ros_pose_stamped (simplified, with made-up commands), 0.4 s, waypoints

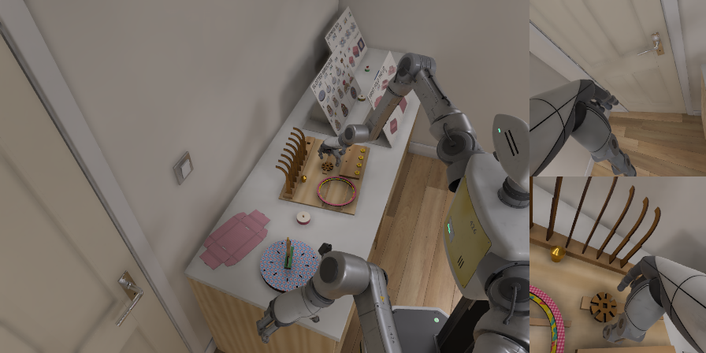R 433 -658 53, 0 0 -100, 80 -60 0, 43, tips 12 10 134, 16 92 135, 7 47 80, -10 43 71. L 569 248 415, 0 0 -100, -96 -29 0, 104, tips 9 10 133, 25 -112 135, 6 -113 135, -11 -113 131. Base. Camera 531 625 1310, 11 -68 -73, -99 -8 -7
right_pose: {position: {x: 0.4329, y: -0.6577, z: 0.0525}, orientation: {x: 0.894, y: 0.448, z: -0.001, w: 0.002}}
right_gripper: {position: 0.0433}
right_thumb: {thumb_x: 0.0119, thumb_y: 0.0097, thumb_z: 0.1341}
right_index: {index_x: 0.0159, index_y: 0.0915, index_z: 0.1351}
right_middle: {middle_x: 0.0069, middle_y: 0.0469, middle_z: 0.0800}
right_ring: {ring_x: -0.0105, ring_y: 0.0432, ring_z: 0.0714}
left_pose: {position: {x: 0.5688, y: 0.2482, z: 0.4145}, orientation: {x: 0.804, y: -0.594, z: 0.000, w: 0.001}}
left_gripper: {position: 0.1037}
left_thumb: {thumb_x: 0.0088, thumb_y: 0.0099, thumb_z: 0.1331}
left_index: {index_x: 0.0249, index_y: -0.1124, index_z: 0.1349}
left_middle: {middle_x: 0.0065, middle_y: -0.1126, middle_z: 0.1353}
left_ring: {ring_x: -0.0113, ring_y: -0.1132, ring_z: 0.1313}
base: {forward: 0.0000, left: 0.0000, turn_left: 0.000}

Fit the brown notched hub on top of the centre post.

right_pose: {position: {x: 0.4387, y: -0.6499, z: 0.0296}, orientation: {x: 0.894, y: 0.448, z: -0.001, w: 0.002}}
right_thumb: {thumb_x: 0.0116, thumb_y: 0.0105, thumb_z: 0.1340}
right_index: {index_x: 0.0162, index_y: 0.0914, index_z: 0.1351}
right_middle: {middle_x: 0.0069, middle_y: 0.0468, middle_z: 0.0796}
right_ring: {ring_x: -0.0104, ring_y: 0.0432, ring_z: 0.0708}
left_pose: {position: {x: 0.5692, y: 0.2481, z: 0.4143}, orientation: {x: 0.804, y: -0.594, z: 0.000, w: 0.002}}
base: {forward: -0.0002, left: 0.0001, turn_left: 0.000}
